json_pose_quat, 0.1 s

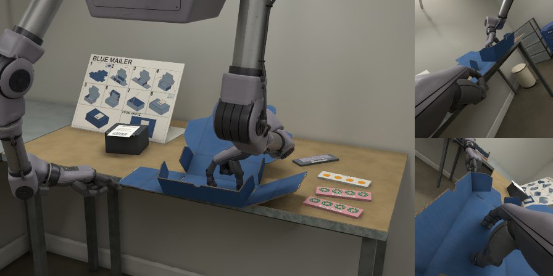R 246 -59 817, 1 0 -100, 8 100 0, 65, tips 15 8 124, 24 87 125, 5 88 125, -11 40 66, -27 38 59. L 89 258 776, 38 -33 -86, -67 55 -50, 0, tips 33 -78 95, 26 -110 121, 5 -41 64, -11 -38 58, -27 -36 55. Base. Camera -984 -604 1415, 85 42 -32, 44 -90 1
{"right": {"position": [0.246, -0.059, 0.817], "rotation": [0.003, 0.040, 0.999, 0.002], "gripper": 0.065, "thumb": [0.015, 0.008, 0.124], "index": [0.024, 0.087, 0.125], "middle": [0.005, 0.088, 0.125], "ring": [-0.011, 0.040, 0.066], "little": [-0.027, 0.038, 0.059]}, "left": {"position": [0.089, 0.258, 0.776], "rotation": [0.108, -0.412, 0.873, -0.237], "gripper": 0.000, "thumb": [0.033, -0.078, 0.095], "index": [0.026, -0.110, 0.121], "middle": [0.005, -0.041, 0.064], "ring": [-0.011, -0.038, 0.058], "little": [-0.027, -0.036, 0.055]}, "base": [0.000, 0.000, 0.000]}

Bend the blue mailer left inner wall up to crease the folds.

{"right": {"position": [0.244, -0.061, 0.810], "rotation": [0.002, 0.038, 0.999, 0.006], "gripper": 0.071, "thumb": [0.015, 0.003, 0.124], "middle": [0.005, 0.090, 0.126]}, "left": {"position": [0.101, 0.257, 0.746], "rotation": [0.115, -0.421, 0.863, -0.253], "thumb": [0.033, -0.077, 0.095]}}
